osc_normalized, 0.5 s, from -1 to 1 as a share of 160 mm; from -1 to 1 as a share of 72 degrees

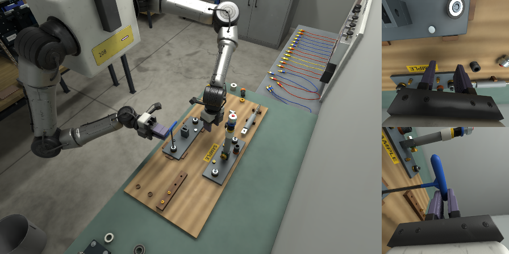R 385 -130 178, 100 3 -1, 1 0 100, 13. L 491 68 91, 0 1 -100, 27 96 1, 40. Base. Camera 754 -534 865, -33 54 -77, 86 51 -1

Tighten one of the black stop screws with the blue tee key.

[-0.057, 0.026, 0.001, 0.001, 0.002, -0.229, 0.99, 0.000, 0.000, 0.000, 0.000, 0.000, 0.000, 0.15, 0.000, 0.000, 0.000]
